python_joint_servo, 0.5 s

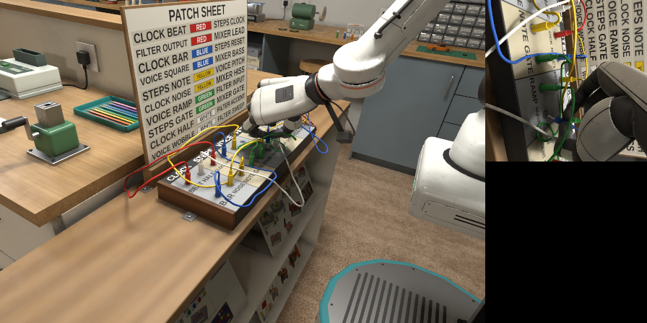R joints -37 8 137 -109 41 70, 535 155 64, 32 -54 -78, 87 50 1, 0, tips 24 54 155, 26 78 157, 9 64 89, -14 61 80, -31 59 72. Torso joints 459. Base. Camera 245 830 421, 40 -76 -51, -87 -50 6
arm.servo_j([-0.638, 0.138, 2.390, -1.910, 0.712, 1.229])
arm.gripper.move(0.000)
arm.move_thumb(0.024, 0.054, 0.155)
arm.move_index(0.026, 0.078, 0.157)
arm.move_middle(0.009, 0.064, 0.089)
arm.move_ring(-0.014, 0.061, 0.080)
arm.move_little(-0.031, 0.059, 0.072)
torso.move(0.459)
base.move(0.000, 0.000, 0.000)

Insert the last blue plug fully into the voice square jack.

arm.servo_j([-0.653, 0.142, 2.393, -1.910, 0.723, 1.235])
arm.move_thumb(0.026, 0.063, 0.150)
arm.move_index(0.028, 0.069, 0.152)
arm.move_ring(-0.014, 0.061, 0.079)
